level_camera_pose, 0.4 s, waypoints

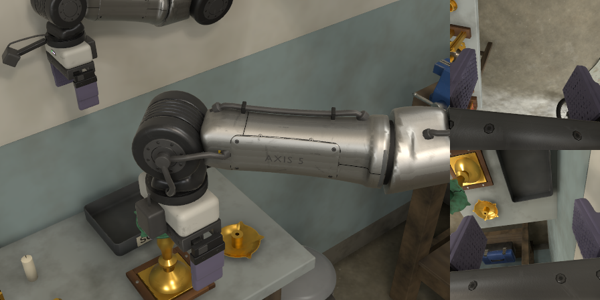R -295 585 965, 0 100 0, -59 0 81, 94. L -63 540 509, 0 100 0, 59 0 -81, 94. Base. Camera 1769, -1 61 80, 100 2 0
R426646491500600500441500581094 L484635377500600500559500419094 B500500500

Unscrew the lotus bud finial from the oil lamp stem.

R426661491 L484650377
